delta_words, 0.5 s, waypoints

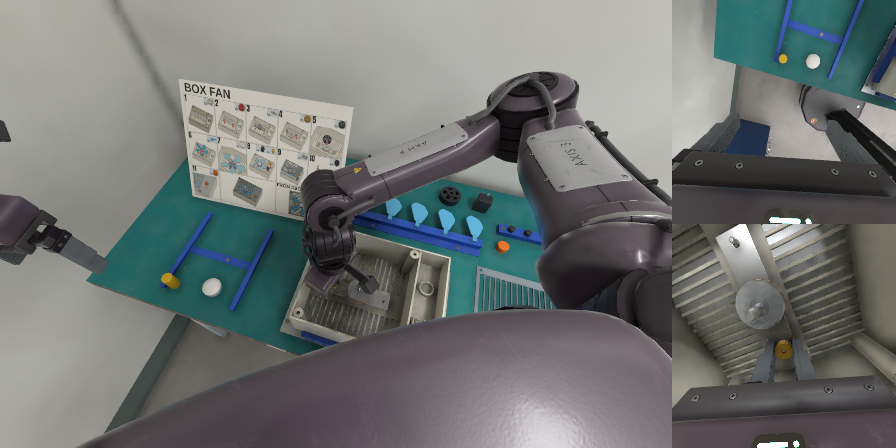R -7 613 229, 0 100 0, -58 0 -82, 21. L -380 354 166, 0 100 1, 99 0 -11, 110. Base. Camera 652, 0 85 53, 100 0 0

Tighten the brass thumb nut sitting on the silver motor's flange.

R left 1 tipaway 0 open 10 L right 0 B500500500
